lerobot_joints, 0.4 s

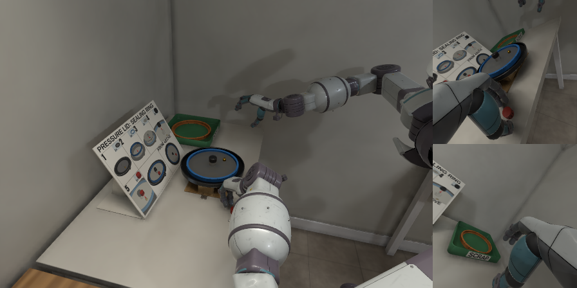R joints 106 89 -94 126 6 -60 91, 688 -523 168, 51 -25 -83, 77 -30 56, 90, tips 21 3 153, 34 113 154, 9 113 154. L joints 91 38 -81 123 39 -69 52, 612 -45 27, 3 -2 -100, -82 58 -4, 44, tips 21 -26 153, 33 -90 155, 9 -91 154. Torso joints 442. Camera 485 671 730, 24 -82 -52, -95 -30 5
{"right_j1.pos": 106.2, "right_j2.pos": 88.7, "right_j3.pos": -94.1, "right_j4.pos": 125.7, "right_j5.pos": 6.0, "right_j6.pos": -59.6, "right_j7.pos": 90.7, "right_grip.pos": 75, "right_thumb_x.pos": 20.9, "right_thumb_y.pos": 3.1, "right_thumb_z.pos": 153.0, "right_index_x.pos": 33.8, "right_index_y.pos": 113.2, "right_index_z.pos": 154.5, "right_middle_x.pos": 9.1, "right_middle_y.pos": 113.1, "right_middle_z.pos": 154.3, "left_j1.pos": 90.5, "left_j2.pos": 37.8, "left_j3.pos": -81.0, "left_j4.pos": 122.8, "left_j5.pos": 38.7, "left_j6.pos": -68.7, "left_j7.pos": 51.7, "left_grip.pos": 37, "left_thumb_x.pos": 21.5, "left_thumb_y.pos": -25.6, "left_thumb_z.pos": 153.0, "left_index_x.pos": 33.4, "left_index_y.pos": -90.3, "left_index_z.pos": 154.7, "left_middle_x.pos": 9.4, "left_middle_y.pos": -90.5, "left_middle_z.pos": 154.3, "t1.pos": 442.4}

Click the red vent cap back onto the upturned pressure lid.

{"right_j1.pos": 106.2, "right_j2.pos": 88.7, "right_j3.pos": -94.1, "right_j4.pos": 125.6, "right_j5.pos": 6.0, "right_j6.pos": -59.6, "right_j7.pos": 90.7, "right_grip.pos": 76, "right_thumb_x.pos": 20.9, "right_thumb_y.pos": 3.2, "right_thumb_z.pos": 153.1, "right_index_x.pos": 33.8, "right_index_y.pos": 113.4, "right_index_z.pos": 154.4, "right_middle_x.pos": 9.0, "right_middle_y.pos": 113.8, "right_middle_z.pos": 154.3, "left_j1.pos": 89.6, "left_j2.pos": 37.7, "left_j3.pos": -81.3, "left_j4.pos": 122.3, "left_j5.pos": 37.6, "left_j6.pos": -68.0, "left_j7.pos": 51.6, "left_grip.pos": 37, "left_thumb_x.pos": 21.4, "left_thumb_y.pos": -25.6, "left_thumb_z.pos": 152.9, "left_index_x.pos": 33.3, "left_index_y.pos": -90.3, "left_index_z.pos": 154.7, "left_middle_x.pos": 9.4, "left_middle_y.pos": -90.5, "left_middle_z.pos": 154.2, "t1.pos": 442.2}
